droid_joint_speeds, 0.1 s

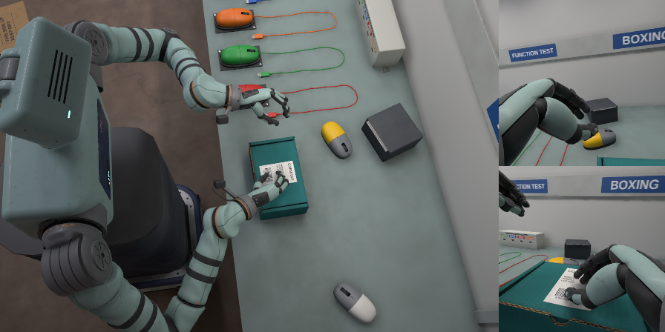R joints 25 36 -40 122 14 -52 102, 473 -36 92, 30 71 -64, 94 -12 30, 18, tips 16 25 104, 18 55 105, 3 57 105. L joints 37 35 -38 132 19 -94 126, 506 79 195, 58 -50 -64, -81 -44 -38, 18, tips 13 -24 104, 17 -55 105, 3 -54 105. Torso joints 232. Base. Camera 362 -393 1182, 5 34 -94, 99 -14 0

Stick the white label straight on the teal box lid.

[0.00, 0.00, 0.00, 0.01, 0.00, 0.00, 0.00, 0.74, -0.015, -0.008, 0.003, 0.000, 0.000, 0.000, 0.000, 0.000, 0.000, 0.01, 0.01, -0.01, -0.04, -0.02, 0.05, -0.01, 0.77, 0.000, 0.000, 0.000, 0.000, 0.000, 0.000, 0.000, 0.000, 0.000, -0.001, 0.000, 0.000, 0.00]
